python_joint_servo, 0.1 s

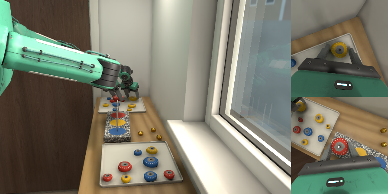R joints 72 -12 -94 72 -135 72 70, 586 261 129, 46 19 -87, 37 -93 -1, 53. L joints 62 45 -79 54 49 -56 -111, 760 553 31, 36 35 -87, 72 -70 1, 67. Torso joints 696. Base. Camera 304 -922 516, 33 89 -30, 94 -34 2
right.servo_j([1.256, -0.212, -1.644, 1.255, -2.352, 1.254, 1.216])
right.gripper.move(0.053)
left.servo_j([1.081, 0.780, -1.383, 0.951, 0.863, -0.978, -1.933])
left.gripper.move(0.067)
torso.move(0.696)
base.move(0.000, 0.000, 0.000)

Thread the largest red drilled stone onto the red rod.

right.servo_j([1.208, -0.221, -1.678, 1.209, -2.389, 1.204, 1.221])
right.gripper.move(0.043)
left.servo_j([1.075, 0.775, -1.383, 0.942, 0.861, -0.969, -1.932])
